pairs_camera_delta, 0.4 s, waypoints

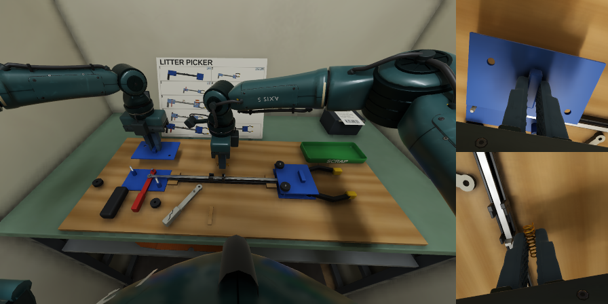R -17 32 516, 0 73 68, 3 -68 73, 10. L -232 -18 540, 0 73 69, 100 2 -3, 11. Base. Head 2 43. Camera 440, 0 -73 -68

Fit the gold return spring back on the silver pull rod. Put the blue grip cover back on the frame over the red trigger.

R: position x=-16 y=+19 z=-22 rotation rx=-0.1 ry=+0.0 rz=-0.3 grip=-10 | L: position x=-19 y=+45 z=-53 rotation rx=-0.3 ry=+0.3 rz=+0.7 grip=-10 | base forward=+0 left=+0 turn_left=+0.0 | head pan=+0.3 tilt=+0.0
